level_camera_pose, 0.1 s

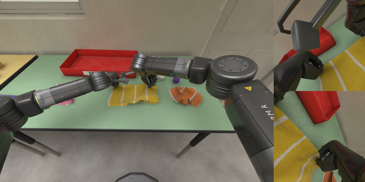R 79 474 475, 41 90 -18, 1 19 98, 0, tips 16 44 121, 21 58 125, 4 57 124, -13 54 122, -28 56 109. L -123 470 479, 6 97 23, -2 23 -97, 0, tips 16 -44 123, 22 -56 126, 4 -54 124, -13 -49 121, -28 -52 109. Base. Head 0 40. Camera 512, 0 74 68, 100 0 0
R520619369541590482501519598000t500500500i500500500m500500500r500500500l500500500 L469618370506597523498523403000t500500500i500500500m500500500r500500500l500500500 B500500500 E500500

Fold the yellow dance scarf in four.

R520621373540589480501521598000t501505498i499495498 L469620374506598521498521402000t500492497i499508497m500501499
